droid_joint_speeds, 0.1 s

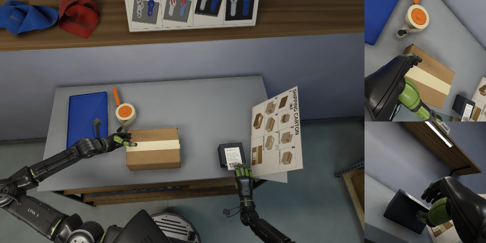R joints 31 77 -85 111 -89 -57 151, 452 -303 79, 84 23 -49, 47 14 87, 28, tips 15 25 124, 21 68 125, 4 69 125, -12 69 122, -28 71 109. L joints 112 77 -114 125 86 -44 131, 459 199 229, 26 -89 -39, -51 -46 72, 96, tips 15 26 115, 21 -120 115, 4 -121 116, -12 -121 113, -28 -116 93. Torso joints 458. Base. Camera 105 -84 1237, 43 7 -90, 18 -98 1

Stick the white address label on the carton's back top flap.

[0.05, -0.11, 0.06, -0.10, 0.05, 0.10, -0.02, 0.71, 0.000, 0.000, 0.000, 0.000, 0.000, 0.000, 0.000, 0.000, 0.000, 0.000, 0.000, 0.000, 0.000, 0.000, 0.000, 0.00, 0.00, 0.00, 0.00, 0.00, 0.00, 0.00, 0.00, 0.000, 0.000, 0.000, 0.000, 0.000, 0.000, 0.000, 0.000, 0.000, 0.000, 0.000, 0.000, 0.000, 0.000, 0.000, 0.000, 0.000, 0.000, 0.00]
